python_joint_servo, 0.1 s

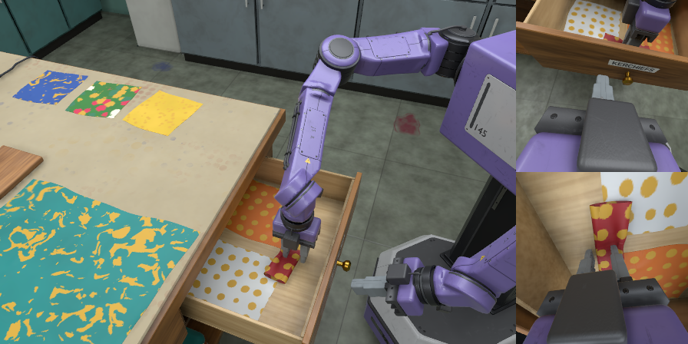R joints 96 18 65 75 79 82 165, 565 -76 716, 0 0 -100, 71 -71 0, 32. L joints 137 4 9 126 -56 47 -10, 505 84 779, 58 -58 -57, -71 -71 0, 0. Torso joints 605. Camera 816 384 1510, -24 -66 -71, -92 39 -4
right.servo_j([1.678, 0.316, 1.126, 1.307, 1.379, 1.430, 2.874])
right.gripper.move(0.032)
left.servo_j([2.400, 0.071, 0.158, 2.195, -0.972, 0.812, -0.173])
left.gripper.move(0.000)
torso.move(0.605)

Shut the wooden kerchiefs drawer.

right.servo_j([1.703, 0.323, 1.131, 1.321, 1.385, 1.451, 2.868])
left.servo_j([2.400, 0.072, 0.158, 2.195, -0.973, 0.812, -0.173])
